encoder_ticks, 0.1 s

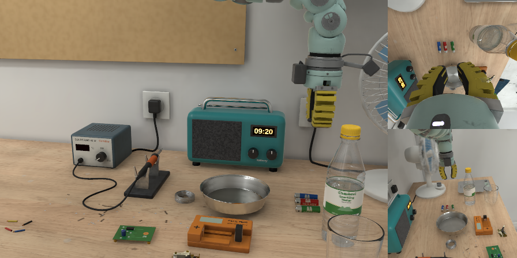R joints 43 14 27 7 38 -29 -8, 267 -406 203, 0 1 -100, -99 -15 0, 21. Torso joints 935. Camera -524 -324 393, 94 20 -27, 21 -98 0
2536,2205,2358,2127,2476,1721,1962,21,935

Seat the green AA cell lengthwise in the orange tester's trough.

2528,2200,2368,2133,2496,1714,1972,20,918
